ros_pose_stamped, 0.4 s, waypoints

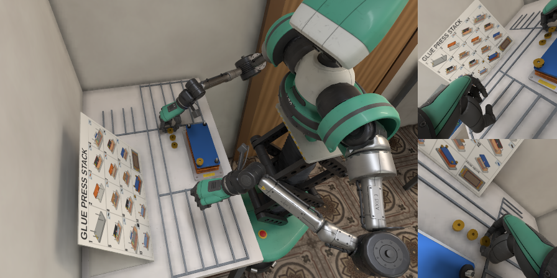R 485 -201 15, 0 1 -100, 100 0 0, 10, tips 14 30 124, 15 65 125, 7 44 66, -9 40 59, -21 40 54. L 433 190 121, -1 -1 -100, -95 32 0, 9, tips 18 -30 107, 18 -64 108, 7 -43 74, -10 -40 66, -21 -39 60. Base. Camera 585 576 948, -21 -59 -78, -97 25 6
right_pose: {position: {x: 0.4846, y: -0.2014, z: 0.0148}, orientation: {x: -0.707, y: -0.707, z: -0.003, w: 0.001}}
right_gripper: {position: 0.0096}
right_thumb: {thumb_x: 0.0143, thumb_y: 0.0296, thumb_z: 0.1239}
right_index: {index_x: 0.0153, index_y: 0.0646, index_z: 0.1251}
right_middle: {middle_x: 0.0069, middle_y: 0.0438, middle_z: 0.0665}
right_ring: {ring_x: -0.0094, ring_y: 0.0401, ring_z: 0.0589}
right_little: {little_x: -0.0210, little_y: 0.0397, little_z: 0.0537}
left_pose: {position: {x: 0.4329, y: 0.1902, z: 0.1206}, orientation: {x: 0.584, y: -0.811, z: 0.001, w: 0.005}}
left_gripper: {position: 0.0087}
left_thumb: {thumb_x: 0.0178, thumb_y: -0.0298, thumb_z: 0.1065}
left_index: {index_x: 0.0182, index_y: -0.0635, index_z: 0.1081}
left_middle: {middle_x: 0.0066, middle_y: -0.0434, middle_z: 0.0742}
left_ring: {ring_x: -0.0097, ring_y: -0.0401, ring_z: 0.0658}
left_little: {little_x: -0.0209, little_y: -0.0390, little_z: 0.0596}
base: {forward: 0.0000, left: 0.0000, turn_left: 0.000}

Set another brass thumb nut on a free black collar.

right_pose: {position: {x: 0.4813, y: -0.1998, z: 0.0681}, orientation: {x: -0.707, y: -0.707, z: -0.003, w: 0.001}}
right_gripper: {position: 0.0000}
right_thumb: {thumb_x: 0.0159, thumb_y: 0.0419, thumb_z: 0.1203}
right_index: {index_x: 0.0170, index_y: 0.0522, index_z: 0.1217}
right_middle: {middle_x: 0.0069, middle_y: 0.0439, middle_z: 0.0639}
right_ring: {ring_x: -0.0102, ring_y: 0.0414, ring_z: 0.0569}
right_little: {little_x: -0.0208, little_y: 0.0402, little_z: 0.0526}
left_gripper: {position: 0.0086}
left_thumb: {thumb_x: 0.0177, thumb_y: -0.0295, thumb_z: 0.1067}
left_index: {index_x: 0.0181, index_y: -0.0636, index_z: 0.1082}
left_middle: {middle_x: 0.0066, middle_y: -0.0434, middle_z: 0.0736}
left_ring: {ring_x: -0.0097, ring_y: -0.0400, ring_z: 0.0657}
left_little: {little_x: -0.0206, little_y: -0.0390, little_z: 0.0597}
base: {forward: 0.0001, left: 0.0000, turn_left: 0.000}
